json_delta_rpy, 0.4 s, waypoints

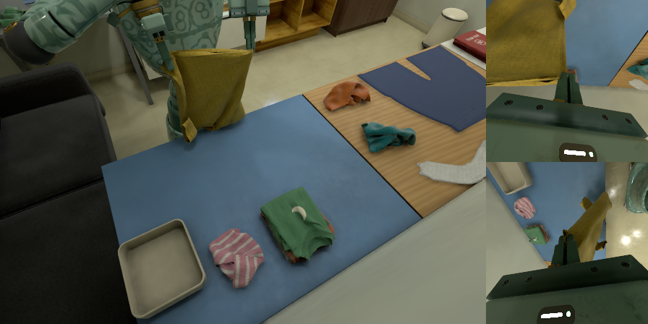R 413 -116 348, 39 8 -92, -92 4 -39, 3. L 409 137 344, 45 -13 -89, 27 96 -1, 2. Base. Camera 1024 -206 746, -49 27 -83, 45 89 2

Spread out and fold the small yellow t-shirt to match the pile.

{"right": {"position": {"x": 24.4, "y": 11.7, "z": -30.8}, "rotation": {"roll": -0.1, "pitch": 2.4, "yaw": 0.4}, "grip": 0.05}, "left": {"position": {"x": 24.0, "y": 10.8, "z": -29.8}, "rotation": {"roll": 0.9, "pitch": 2.4, "yaw": 0.0}, "grip": 0.03}}
